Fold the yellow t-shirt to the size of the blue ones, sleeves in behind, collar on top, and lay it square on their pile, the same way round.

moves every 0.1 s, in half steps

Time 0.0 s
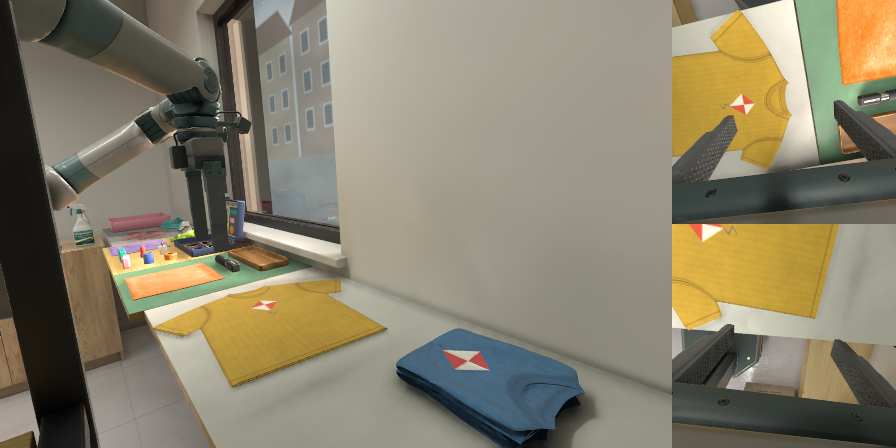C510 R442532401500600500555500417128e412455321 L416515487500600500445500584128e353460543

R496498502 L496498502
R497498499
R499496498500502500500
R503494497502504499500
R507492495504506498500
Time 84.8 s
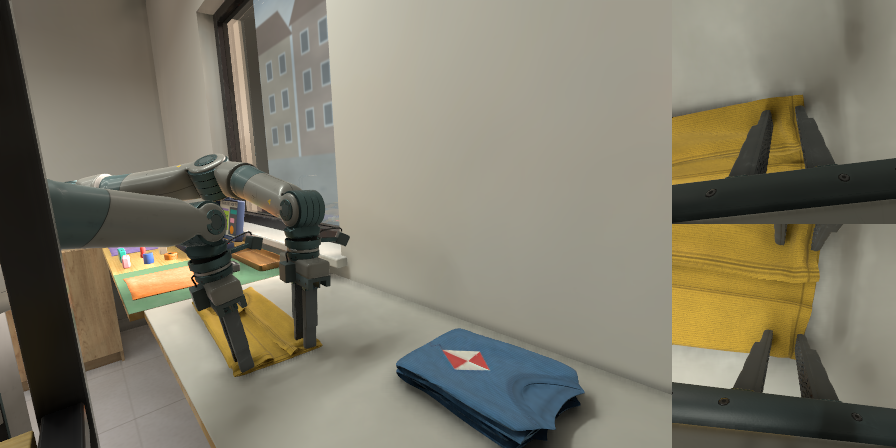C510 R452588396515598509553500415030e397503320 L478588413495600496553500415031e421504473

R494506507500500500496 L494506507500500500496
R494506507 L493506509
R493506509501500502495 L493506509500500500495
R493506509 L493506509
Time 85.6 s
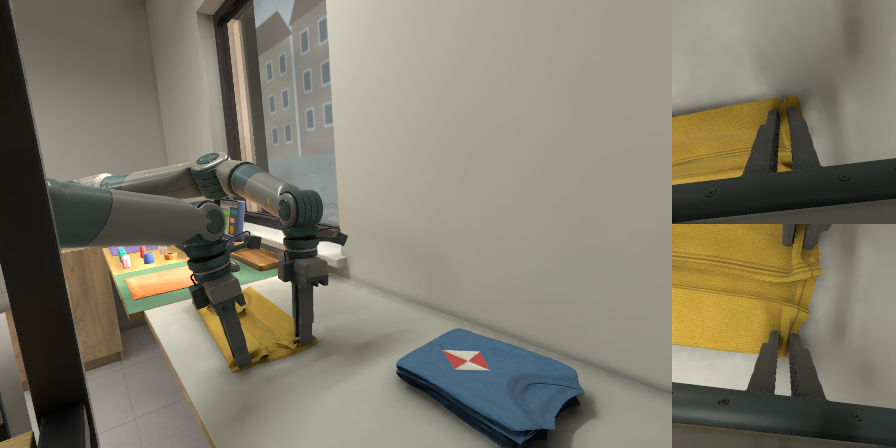C510 R451588398515598509553500415014e398503321 L477588415495600496553500415014e421503476

R493506509500500500496 L493506509500500500496
R493506509 L493506509
R492506507501500502494 L494506511500500500495
R492506507501500502494 L492506512501500502495
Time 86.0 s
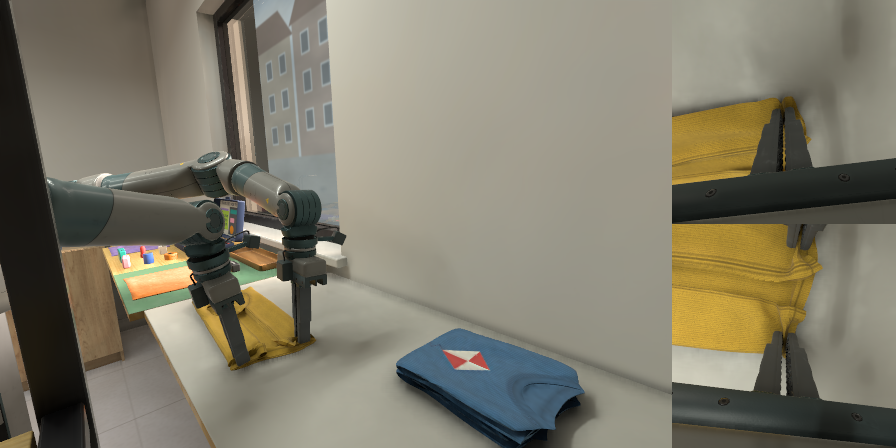C510 R450588399515598509553500415006e398503321 L477588415495600496553499415004e421502477

R492506507
hold
hold
L496506506500500500490
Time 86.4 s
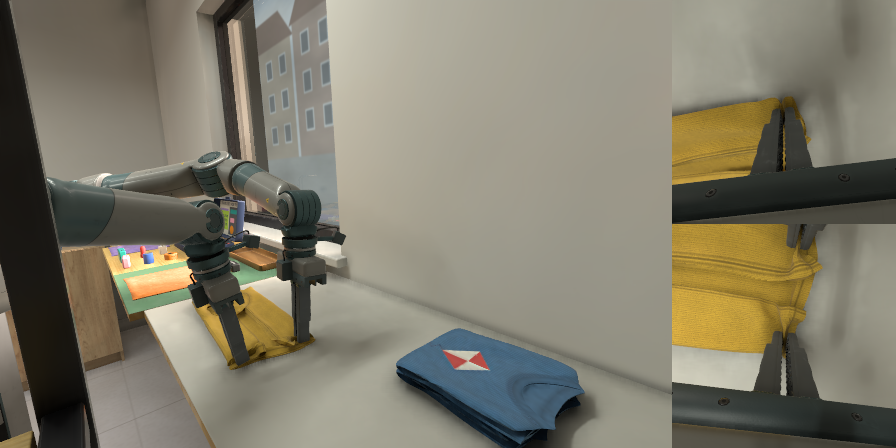C510 R450588399515598509553500415006e398503322 L476588416495600496553499415004e421502478

hold
hold
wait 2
R495500504 L496500506
R493492503 L497492508
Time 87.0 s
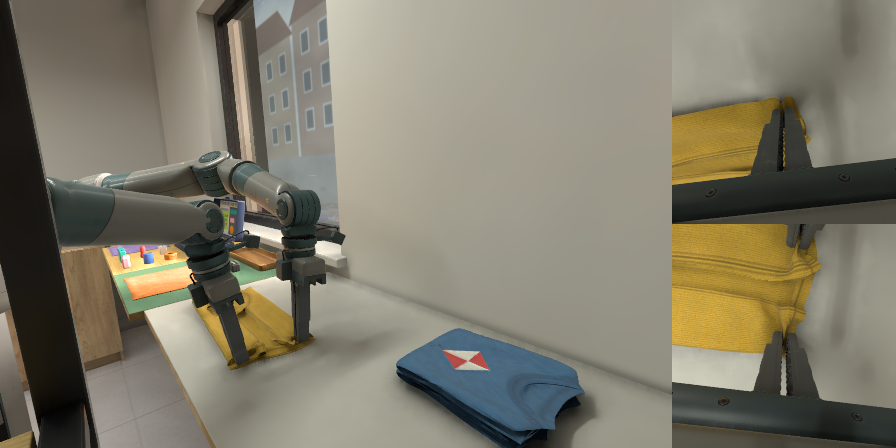C510 R450588399515598509553500415006e398503322 L476588416495600496553499415004e421502479

R492482506498498501500 L496480510
R492470506 L494470511500498500500
R490462508497500499500 L492460512
R489456511497500497500 L490456513497498499500
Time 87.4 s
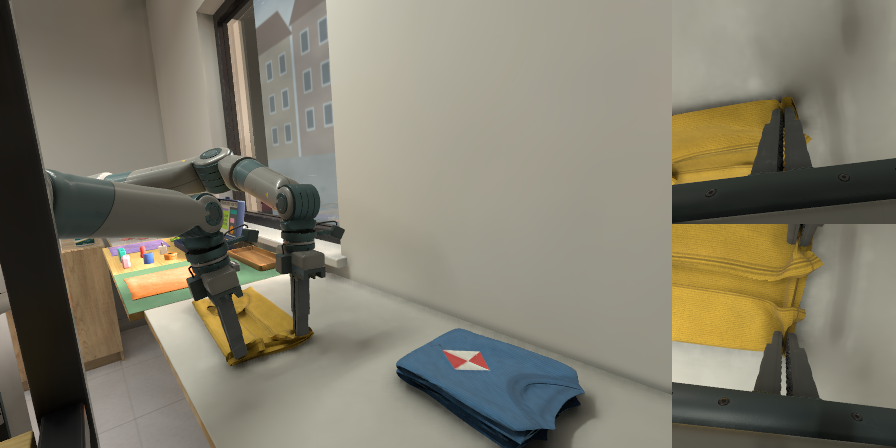C510 R449584400515599509554500416006e398500322 L476585418495600496554499416004e421499481

R487454516497500497500 L487454516
R485454521 L485454521497500497500
R482454525497500499490 L482452525
R480452525497500499500 L481452527497500497500
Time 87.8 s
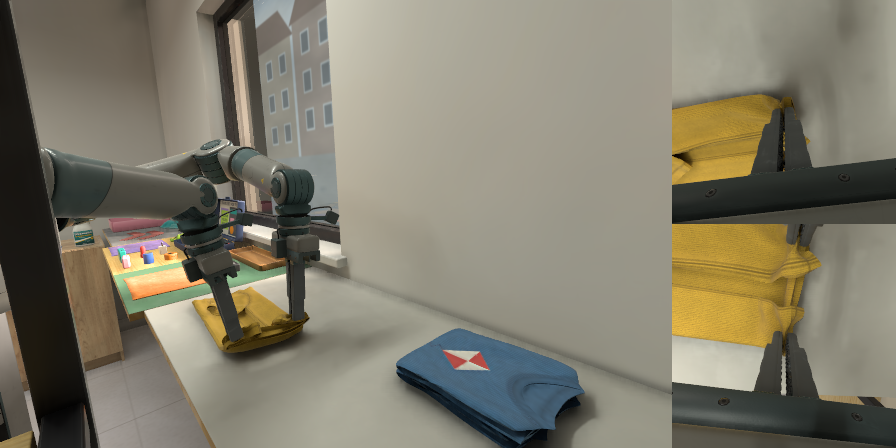C510 R447577403516598507554497416005e398496324 L474577421496600494554497416004e420493487

R479454528495500498500 L479450528496500500500
R479454528 L478452531496500500500
R478456531495500498500 L478454531495500498500
R478460531495500498500 L479458533
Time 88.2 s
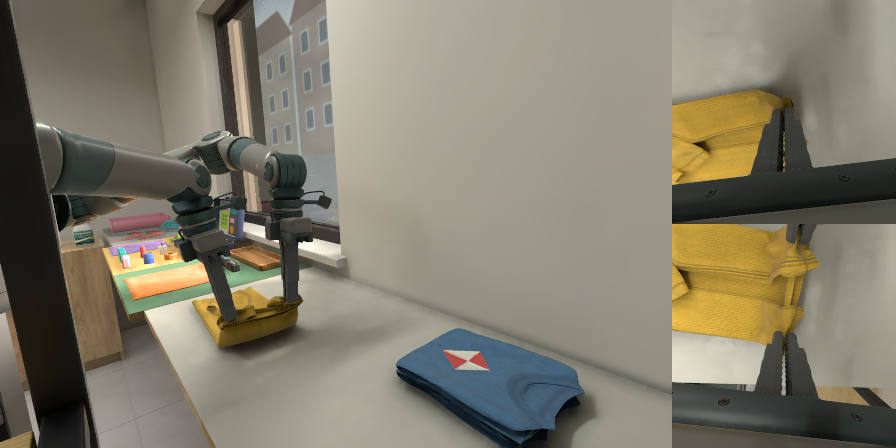C510 R444569408517598505554495416005e399490328 L471570425497600492554495416004e419487495

R478462531e504468531 L478462531497500497500
R479466528497500497500 L477466529497500497500
R481470527497500497500 L479468528495500498500
R482474525 L482472525
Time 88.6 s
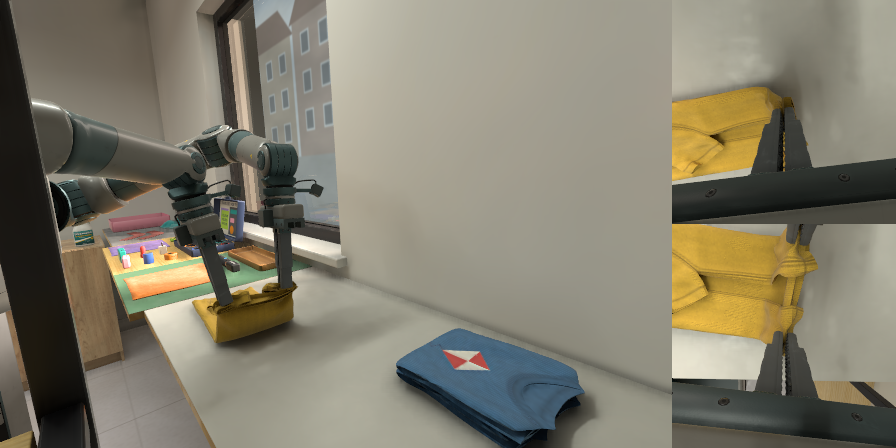C510 R441564413519598503553492416005e399485332 L467564430499599490553492416004e416482504

R483478522497500499500 L483478522
R485482517 L486482519497500499500
R489486511
R493492505 L493492505
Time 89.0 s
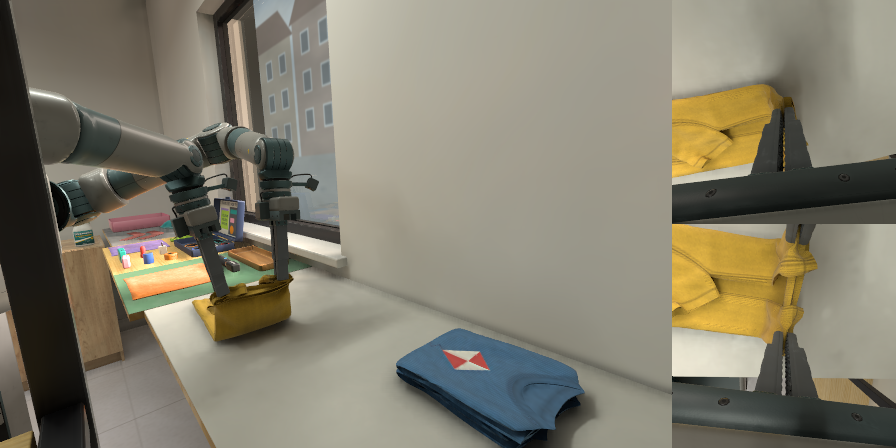C510 R439561416519598501553491416005e399482335 L465561433499599488553490416004e415480509

hold
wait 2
L498498501
hold
R497500499
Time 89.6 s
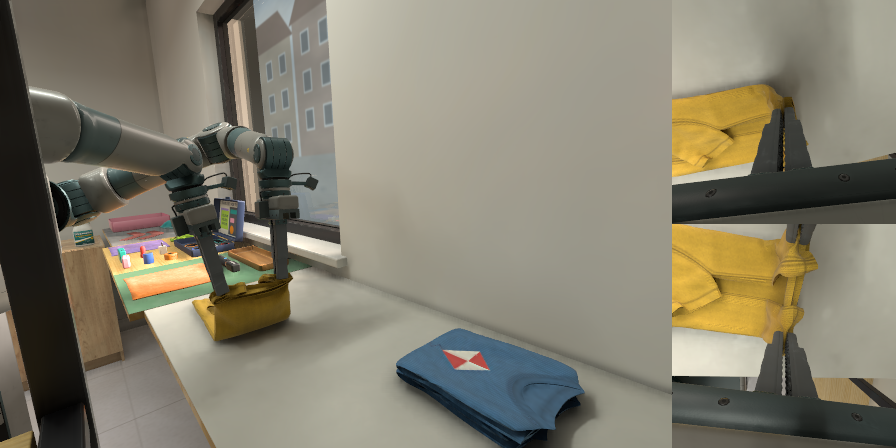C510 R439561416519598501553491416005e399482335 L465561434499599488553490416004e415480509

hold
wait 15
R492494507499500498500 L492494507
R489490515 L487490516499500498500
R484484524497500497500 L484484524
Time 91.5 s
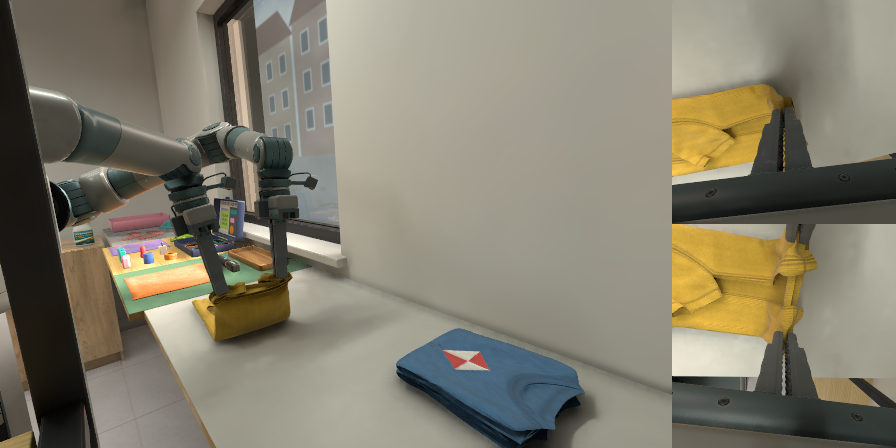C510 R438560417520598501553490416005e399482336 L465560434499599488553490416004e414479510

R480484530 L482482529497500497500
R479484533497500497500 L479482533
R477484533497500497500 L477484533495500498500
R475484534495500498500 L473486535
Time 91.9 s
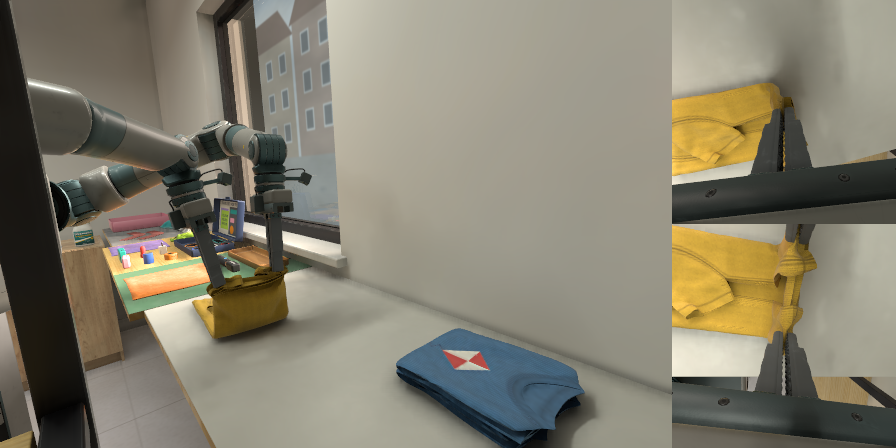C510 R435558422521598499553488416005e400479341 L462558440501599486553488416004e412477518

R472486537495500498500 L472486537497500497500
R471488540495500498500 L472488542497500497500
R470490543497500497500 L470490543495500498500e476494553
R469494545497500497500 L469494545495500498500
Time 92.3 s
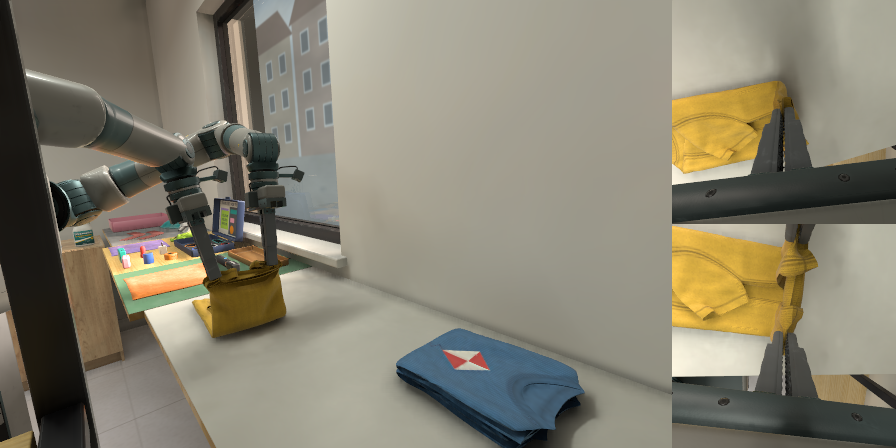C510 R431556428522597496553485417005e401476349 L458556446502599484553485417004e408476527

R467498546496500495500 L467496546495500498500
R463502548494500496500 L466502549494500496500
R464506549494500496500e505488565 L464506549494500496500
R464510549494500496500e504490568 L462510550494500496500
